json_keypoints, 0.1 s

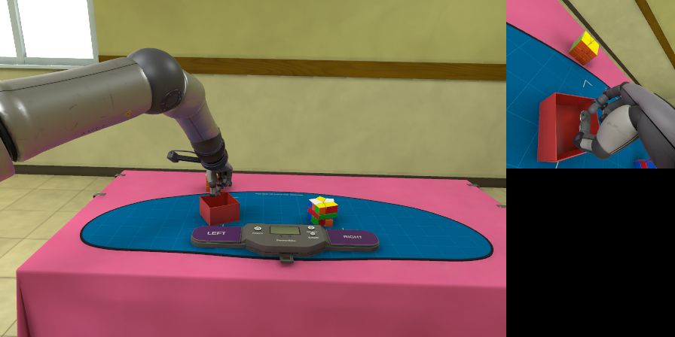R 643 -376 67, 1 0 -100, 97 -25 1, 7, tips 15 26 90, 15 53 91, 5 37 54, -9 35 48. Camera -243 -484 444, 95 2 -32, 3 -100 2
{"arm": {"points": [641.7, -376.0, 187.3, 629.7, -372.4, 67.2, 655.8, -379.3, 67.4], "thumb": [14.5, 25.6, 90.1], "index": [15.2, 53.1, 90.9], "middle": [5.1, 37.3, 54.3], "ring": [-8.5, 34.9, 48.2]}}

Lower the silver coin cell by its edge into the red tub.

{"arm": {"points": [643.2, -376.3, 177.6, 633.4, -373.8, 57.6, 652.7, -379.1, 57.6], "thumb": [14.9, 28.8, 89.0], "index": [15.7, 50.2, 89.8], "middle": [5.2, 37.4, 54.2], "ring": [-8.5, 34.9, 48.1]}}
